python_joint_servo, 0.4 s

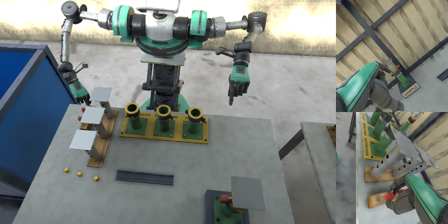R joints 62 104 -78 114 122 -37 -64, 391 -404 119, 7 -6 -100, 62 78 0, 14, tips 15 32 124, 25 62 126, 6 60 125, -10 40 61, -21 40 55. L joints 86 108 -61 129 76 -38 30, 488 370 394, 48 -5 -88, -87 9 -48, 60, tips 15 5 124, 15 -98 125, 6 -43 74, -10 -40 66, -22 -39 60. Torso joints 210. Base. Camera 1081 197 1074, -58 -9 -81, -14 99 -1
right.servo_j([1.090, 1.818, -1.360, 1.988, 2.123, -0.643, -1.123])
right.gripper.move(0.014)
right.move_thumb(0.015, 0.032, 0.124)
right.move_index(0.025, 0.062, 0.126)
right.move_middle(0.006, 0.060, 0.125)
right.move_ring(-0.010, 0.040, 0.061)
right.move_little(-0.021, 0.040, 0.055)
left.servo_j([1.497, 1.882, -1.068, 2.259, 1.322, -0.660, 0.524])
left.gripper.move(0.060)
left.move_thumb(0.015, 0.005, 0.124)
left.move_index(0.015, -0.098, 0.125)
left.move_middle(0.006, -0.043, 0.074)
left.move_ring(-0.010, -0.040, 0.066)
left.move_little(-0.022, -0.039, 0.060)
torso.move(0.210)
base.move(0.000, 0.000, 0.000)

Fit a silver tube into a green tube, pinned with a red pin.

right.gripper.move(0.001)
right.move_thumb(0.017, 0.044, 0.121)
right.move_index(0.023, 0.054, 0.124)
right.move_middle(0.006, 0.055, 0.124)
right.move_ring(-0.010, 0.041, 0.057)
right.move_little(-0.021, 0.041, 0.052)
left.gripper.move(0.068)
left.move_thumb(0.015, 0.010, 0.124)
left.move_index(0.021, -0.103, 0.125)
left.move_middle(0.004, -0.054, 0.107)
left.move_little(-0.021, -0.039, 0.059)
